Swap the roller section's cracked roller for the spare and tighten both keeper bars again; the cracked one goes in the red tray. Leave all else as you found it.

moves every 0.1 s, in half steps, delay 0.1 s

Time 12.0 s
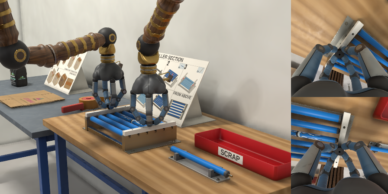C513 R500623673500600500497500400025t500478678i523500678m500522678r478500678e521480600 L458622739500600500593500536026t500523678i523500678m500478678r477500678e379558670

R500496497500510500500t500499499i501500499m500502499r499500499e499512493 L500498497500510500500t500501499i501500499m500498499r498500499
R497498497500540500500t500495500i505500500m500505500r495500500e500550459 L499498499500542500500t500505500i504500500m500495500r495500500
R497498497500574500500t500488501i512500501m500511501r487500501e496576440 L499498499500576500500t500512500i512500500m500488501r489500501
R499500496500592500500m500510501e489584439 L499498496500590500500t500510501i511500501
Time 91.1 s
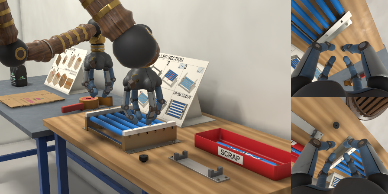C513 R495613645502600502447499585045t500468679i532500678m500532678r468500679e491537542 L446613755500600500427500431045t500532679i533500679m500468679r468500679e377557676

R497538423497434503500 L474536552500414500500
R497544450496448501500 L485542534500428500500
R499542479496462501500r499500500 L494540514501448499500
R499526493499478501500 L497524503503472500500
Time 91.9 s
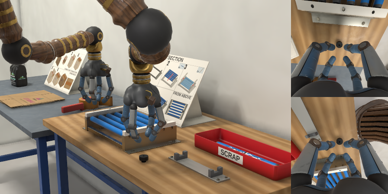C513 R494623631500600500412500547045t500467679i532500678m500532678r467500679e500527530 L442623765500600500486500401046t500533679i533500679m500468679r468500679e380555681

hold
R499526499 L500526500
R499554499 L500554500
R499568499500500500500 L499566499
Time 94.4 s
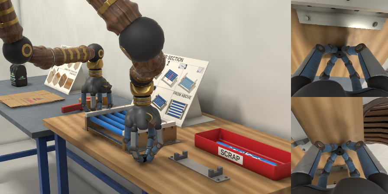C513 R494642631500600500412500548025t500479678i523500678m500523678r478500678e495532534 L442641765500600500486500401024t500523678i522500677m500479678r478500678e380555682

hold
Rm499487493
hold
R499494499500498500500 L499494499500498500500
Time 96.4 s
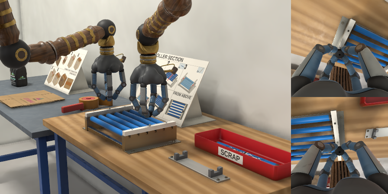C513 R500616673499600499479499402024t500479678i522500677m500523678r478499678e521497583 L458617740500600500596500527024t500523678i522500678m500479678r478500678e380557670

R500530503501482499500 L499522496500486500500
R497520494501494499500 L497514497
R499514496 L497512497
hold
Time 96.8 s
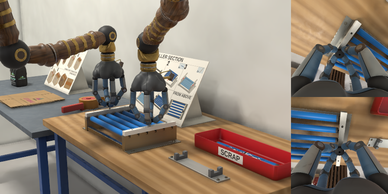C513 R500621673500600499487499401024t500479678i522500677m500523678r478499678e519498585 L458621739500600500595500533024t500523678i522500678m500479678r478500678e380557670

hold
R497500497
hold
L499498499
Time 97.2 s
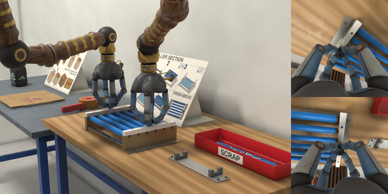C513 R500622673500600499487499401024t500479678i522500677m500523678r478499678e519499585 L458621739500600500595500532024t500523678i522500678m500479678r478500678e380557670

hold
R497498497501514499500i488500494m500487493 L499498499500514500500
R497500497500540500500 L499498499500540500500
R497502497500558500500 L499500499500558500500
R497504497500562500500 L499500499500562500500
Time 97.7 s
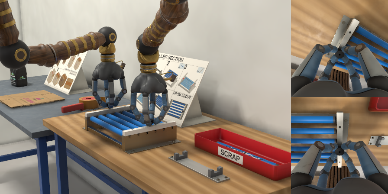C513 R500622673500600500473500404024t500479678i522499677m500523678r478500678e518501584 L458621740500600500598500519024t500523678i522500678m500479678r478500678e380557670

R497504497500564500500 L499498499501562499500
R497502497500564500500 L499498499501562499500
R497502497500564500500 L499500499500562500500i488501495m501513494r513499494
R497502497500562500500 L499500499500564500500
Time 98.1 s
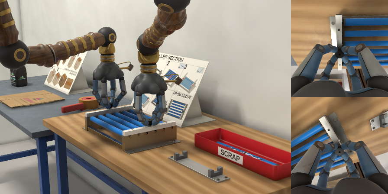C513 R500622673500600500431500427024t500479678i522499677m501523677r478500678e516507580 L458622740500600500596500471024t500523678i522500678m500479678r478501678e379557670

R497502497500562500500 L499500499500564500500
R497502497500564500500 L499500499500562500500
R496504498500564500500 L499500499500562500500
R496502498500564500500 L497500497500562500500
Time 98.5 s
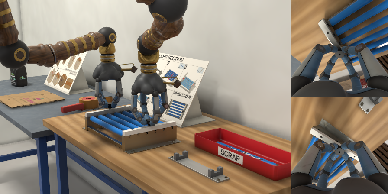C513 R500622673500600500404500474024t500479678i522499677m500523677r478500678e511515576 L458622740500600500566500425024t500523678i522500678m500479678r478500678e379557671

R496502498500564500500 L497500497500562500500
R496504498500562500500 L499500499500564500500
R496502498500562500500 L499500499500564500500
R497502500500564500500t500510495i488502494m498487494r510499495 L497500497500562500500
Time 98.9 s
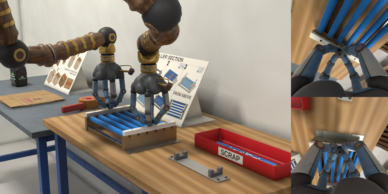C513 R500622673500600500401500516024t500479678i522499677m501522677r478500677e508520574 L458622740500600500528500404024t500523678i522500678m500479678r478500678e379557671

R497504500500564500500 L497500497500562500500
R497502500500562500500 L497500497500562500500
R496502498500562500500 L497500497500562500500i487501493
R496504498500564500500 L497500497499562501500
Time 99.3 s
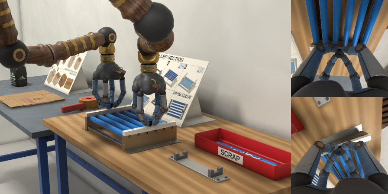C513 R500622673500600500420500560024t500479678i522499677m500523678r478499678e502526572 L458622740501600500480501402024t500523678i522500678m500479678r478500678e379558671

R497502500500564500500 L497502497499564501500
R497502500501564499500 L497500497500564500500
R497504500501564499500 L497500497500562500500
R497502500500562500500 L497502497500562500500
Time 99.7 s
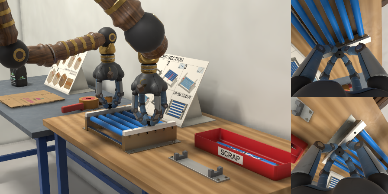C513 R500622673500600500458500591024t500479678i522500677m500522678r478499678e496532570 L458622740500600500436500423024t500523678i522500678m500479678r478500678e378557672

R497502500500562500500 L497502497500562500500
R497502500500564500500 L497500497500562500500
R497502500501564499500 L496500498499562501500
R497504500501564499500 L496502498499564501500
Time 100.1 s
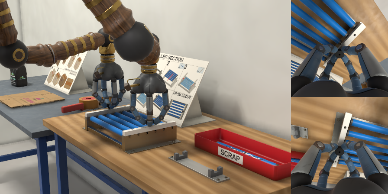C513 R500622673499600500505500600024t500478678i522500677m500522678r478499678e489538570 L458622739501600500408501462024t500523678i522500678m500479678r478500678e378558672

R499502499500562500500 L496500498500564500500
R499502499499562499500 L496500498501562501500
R497504500499564499500 L496502498501562501500
R499502499501564499500 L496502498500562500500
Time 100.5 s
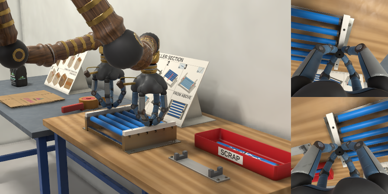C513 R500622673500600500556501583024t500479678i522500677m500523678r478499678e479544571 L458622739500600500401500516024t500523678i522500678m500479678r478500678e378557672

R499502499501564499500 L496500498500562500500
R499502499500564500500 L496500498500562500500
R499502499499562499500 L497502500500562500500
R499502499499562499500 L497500500501562501500
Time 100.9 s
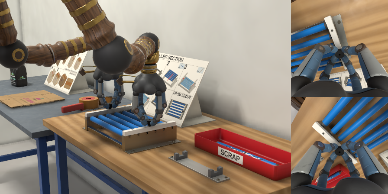C513 R500622673499600500586501552024t500479678i522500677m500523678r478499678e474547572 L458622739501600500417501556024t500523678i522500678m500479678r478500678e378557673

R499504499501564499500 L497500500501562501500
R499502499501564499500 L497502500500562500500t500493497m501514493r513500493
R499502499500564500500 L497500500500562500500
R499502499500564500500 L497500500501564501500
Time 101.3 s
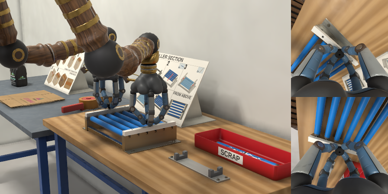C513 R500622673500600500600500506024t500479678i522500677m500523678r478499678e468549573 L458622739500600500453501588024t500523678i522500678m500479678r478500678e378557673

R499502499499562499500 L497502500501564501500
R499504499499562499500 L497500500501562499500
R499504499500564500500 L497500500501562499500
R499502499501564499500 L497500500500562500500
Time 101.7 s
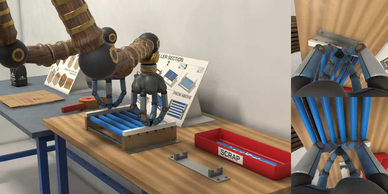C513 R500622673500600500591500459024t500479678i522500677m500523678r478499678e464550575 L458622739500600500500500600024t500523678i522500678m500479678r478500678e377557673

R499502499501562499500 L497500500500562500500
R499502499500562500500 L497502500500562500500
R499502499500564500500 L499502499500562500500
R499502499499560499500i489500495m500486493r510500496 L499500499500558500500
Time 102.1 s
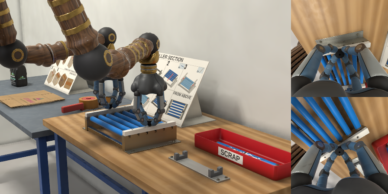C513 R500622673500600500556500417024t500479678i522500677m500523678r478499678e460552577 L458622739500600500552500585024t500523678i522500678m500479678r478501678e377557674

R497502497499538499500 L499500499500536500500
R497502497500514500500
hold
hold
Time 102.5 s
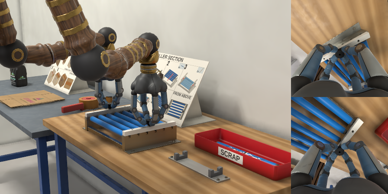C513 R500622673500600500535500406024t500479678i522499678m500523678r478500678e459552577 L458622739500600499570500572024t500523678i522501678m500479678r478501678e377557674

R499502496t500506497i493500497m499492496r506500497 L500498500t500496498i493501497m501507496r507499496
R499500496500498500500t500501500i499500500m500499500r501500500 Lt500499500i499500500m500501500r501500500
Rt500499500i501500500m500501500r499500500 L500498500501498499500t500501500i501500500m500499500r499500500
R499500496500492500500t500499500i502500500m500502500r498500500 L500498500501490499500t500502500i502500500m500499500r499500500
R499502496500458500500t500498499i502500499m500502499r498500499 L500498500500458500500t500503499i502500499m500499499r498500499
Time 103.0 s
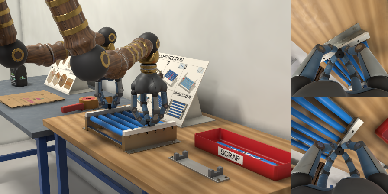C513 R500622673500600500536500407027t500477679i523499678m500524678r477500679e459552577 L458622739500600500569500572027t500524679i523500678m500477679r476500678e377557674

R500502497500424500500t500498500i502500500m500503500r497500500 L500498497500424500500t500503500i503500500m500498500r498501500
R500500497500410500500t500491499i509500500m500508500r492500500e526492495 L500498497500410500500t500508500i508500500m500490500r492501500
R499498499500408500500t500490500i510500501m500508501r491501501 L499498499500408500500i508500501m499488500r490501501
R500496497500408500500t500492500i507501501 L500498497500408500500i507500501m500490500r493500501
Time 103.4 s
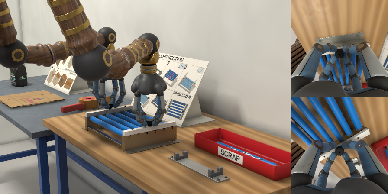C513 R500623673500600500576500435034t500473678i527499678m500527678r473499678e461552576 L458622740500600500527500596035t500528678i526500678m500474679r473501678e377557673

R497498497500408500500t500498501e528490495 L499498499500408500500m500496501
R500498497500410500500r499500500 L499498499500410500500m500501500
R500498497501410501500 L499498499500410500500
R499498499500408503500 L500498497499410501500m500501500
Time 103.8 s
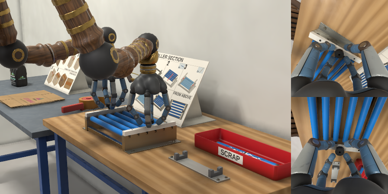C513 R500622673501600500600499509047t500466679i534500679m500533679r466500679e467550574 L458622740501600500450500587048t500533678i533500679m500466679r466501679e378557673

R499500499499408501500e540484496 L499498496499410501500
R500498497500410500500 L499498499500408500500t500501501
R500498497500410500500 L500500497500408500500
R500498497500410500500e543478496 L499498499500410500500
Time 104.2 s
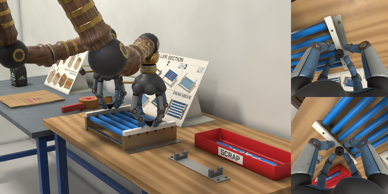C513 R500622673500600500576500565047t500467679i534500679m500533679r466500679e472548572 L458622740500600500409500541048t500533678i533500679m500466679r466501679e378558672

R497498497500410500500 L499498499500410500500
R500498497500410503500 L500498497500408500500
R500498497500408503500e547470500 L499498499500408500500
R500498497500408500500 L499498499500410500500
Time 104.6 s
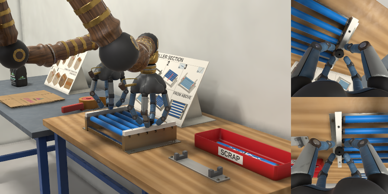C513 R500622673500600500515500599047t500467679i534500679m500533679r466500679e481543571 L458622740500600500404500472049t500534679i533500679m500466679r466501679e379558672

R499498499500410500500 L497498497500410500500
R499498499500410503500e548466504 L497498497500410500500
R497498497499410501500 L499498499500410500500
R499498499500408500500 L499498499500408500500
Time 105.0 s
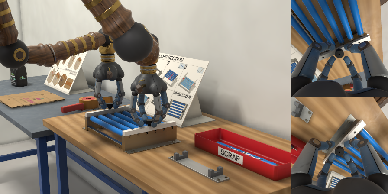C513 R500622673500600500447500585047t500467679i534500679m500533679r466500679e491537570 L458622740500600500445500416049t500534679i533500679m500466679r466501679e379557671

R499498499501408501500 L499498499500408500500
R499498499501410501500e542460510 L499500499500410500500
R499498499500410500500 L499498499500410500500
R500496497500410500500 L499498499501408499500
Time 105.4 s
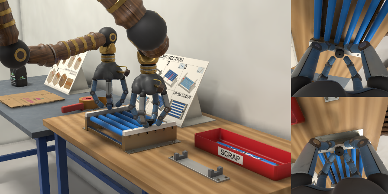C513 R500623673500600500404500530047t500467679i534500679m500533679r466500679e500529571 L458622740500600500513500401049t500534679i533500679m500466679r466501679e380557671

R499496499500410503500 L500498497501410499500
R499498499500408503500 L497498497500410500500
R499498499500408500500 L497498497500408500500
R497498497500410500500e531458521 L499498499500408500500
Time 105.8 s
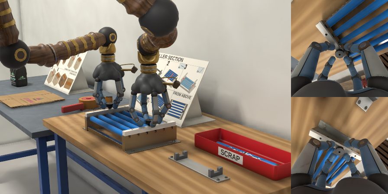C513 R500623673500600500412500452047t500467679i534500679m500533679r466500679e509518575 L458622739500600500580500440049t500534679i533500679m500466679r466501679e380557670

R497498497500410500500 L499498499500410500500
R499498499501410501500 L499498499500410500500
R499496499500410503500 L499498499501410499500
R501496499500418500500 L500498497501418499500
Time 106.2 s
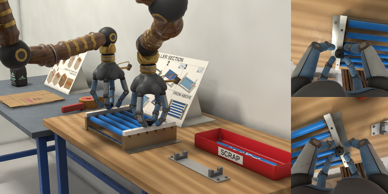C513 R500623673500600500456500410047t500467679i534500679m500533679r466500679e513512577 L458622740500600500600500498049t500534679i533500679m500466679r466501679e380558670

R500498497500452500500 L497498497500452500500
hold
R499498499500498500500
R499498499 L500500497500500500500
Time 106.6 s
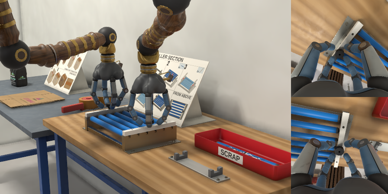C513 R500622673500600500494500400047t500467679i534500679m500533679r466500679e516507580 L458622740500600500593500536049t500534679i533500679m500466679r466501679e380558670

hold
L499498499
hold
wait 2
R497498497
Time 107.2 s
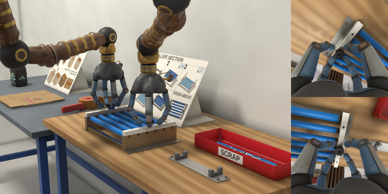C513 R500622673500600500494500400047t500467679i534500679m500533679r466500679e516507580 L458622740500600500593500536049t500534679i533500679m500466679r466501679e380558670

hold
hold
Rt500501500 Lt500499500i499500500m500501500r501499500
R500498497500502500500t500507500i494500500m500494500r506500500 Lt500493500i494500500m500507500r507499500
Rt500512500i488500500m500489500r512500500 L499498499500502500500t500488500i489500500m500512500r512500500
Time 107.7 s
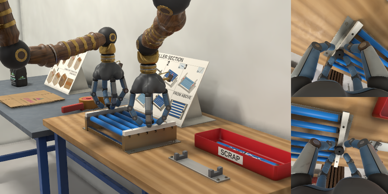C513 R500622673500600500494500400044t500468679i533500679m500532679r467500679e516507580 L458622740500600500593500536045t500532679i532500679m500467679r467500679e380558670

R499498499500502500500t500503500i497500500m500498500r503500500 Lt500496498i495500498m500505498r505500498
Rt500505498i493500497m500493497r507500497 L499498499500502500500t500498499i498500499m500502499r502500499
R499500499500502500500t500507496i491500495m500491495r509500495 Lt500497500i496500500m500504500r504500500
R499498499500508500500t500512495i485500493m500485493r515500493 L499498499500508500500t500495499i495500499m500506499r506500499
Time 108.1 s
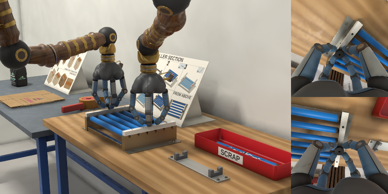C513 R500622673500600500492500400029t500475678i525500677m500524677r476500677e516507580 L458622740500600500594500535032t500526678i526500678m500474678r474500678e380558670

R499498499500542500500m500488495 L500498497501542499500t500492497i489500495m500512495r512500495
R500498497500578500500e483528488 L497498497501578499500t500492495i489500493m500512493r513500493
R499498496501592499500 L497498497500592500500t500492496i489501494m501512493
R499498496501592499500r512499495 L499496499500592500500t500492496i488501494m501512494r513498493
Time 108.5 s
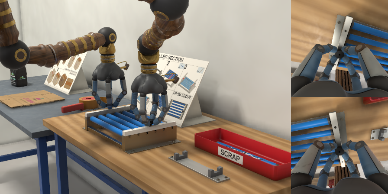C513 R500622673500600500446500416027t500476678i523500677m500523677r477501677e513513577 L458622740500600500599500486026t500523678i523500677m499477678r477502678e380558670

R499498496500592500500 L499496499500592500500
R500498497500592500500 L499496499500592500500t500492496m502512494
R499498499499590499500e473532495 L499496499500590500500
R497498497499590499500 L499496499501590499500
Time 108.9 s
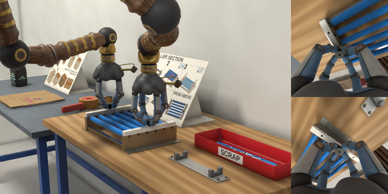C513 R500622673499600500407499463027t500476679i523500677m500523677r477501678e508520573 L458622740500600499572500431026t500523678i523500677m499477678r477501678e380558670

R499498496499592499500 L499496499501592499500
R499498496500592500500 L499496499500592500500
R499498496500590500500 L499496499500590500500i488502494r513497494
R499498496499590499500i489499495m499488494r512498493e465532500 L499496499500590500500
